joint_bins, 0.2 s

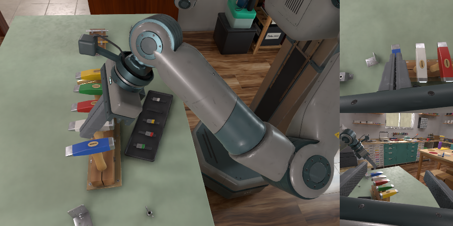R joints 35 27 2 119 -97 70 -13, 639 -161 422, 52 85 -7, 85 -52 -10, 128. L joints 54 39 -35 103 -139 95 37, 751 317 236, 58 2 -82, 3 -100 0, 2. Torso joints 746. Camera 665 618 657, -19 -59 -78, -97 22 7

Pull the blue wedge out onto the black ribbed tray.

128 128 128 128 128 128 128 255 128 128 128 128 128 128 128 0 128
